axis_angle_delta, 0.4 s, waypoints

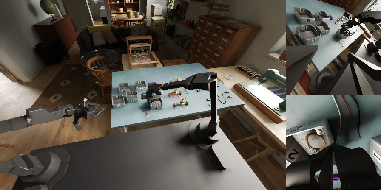R 411 -187 49, 24 -7 -97, 20 98 -2, 1. L 293 169 215, 39 -77 -50, -76 -58 29, 66. Camera -128 -16 727, 67 -13 -73, -19 -98 0

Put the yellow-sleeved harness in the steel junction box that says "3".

right position: -0.2 0.1 0.2; rotation: 0.28 -0.26 0.92 0.2; gripper: 1.9
left position: 0.0 0.0 0.0; rotation: 0.27 0.87 0.42 0.1
